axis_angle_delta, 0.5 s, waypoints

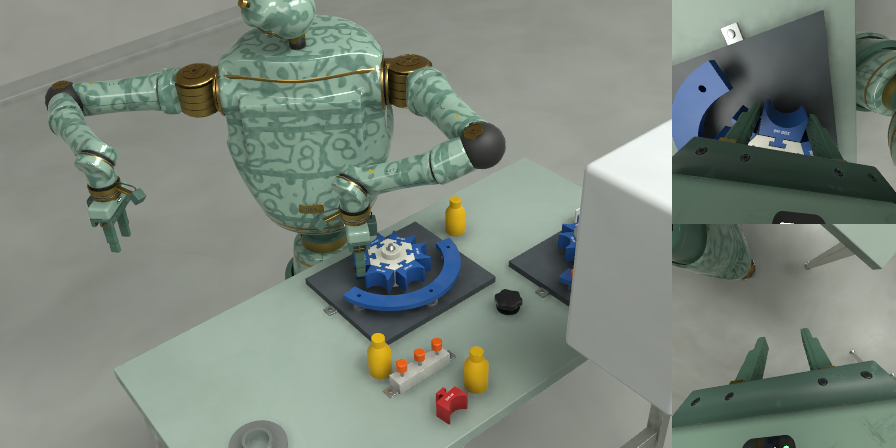R 334 -404 149, 0 0 -100, 99 -12 0, 47. L 301 119 45, 0 -1 -100, -98 -17 0, 64. Base. Camera 1765 278 1244, -80 -11 -59, -7 99 -8

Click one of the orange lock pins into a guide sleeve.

right position: 0.0 0.0 0.0
left position: 0.3 0.3 3.5; rotation: 0.14 -0.95 -0.28 0.1
base: 0.0 0.0 0.0
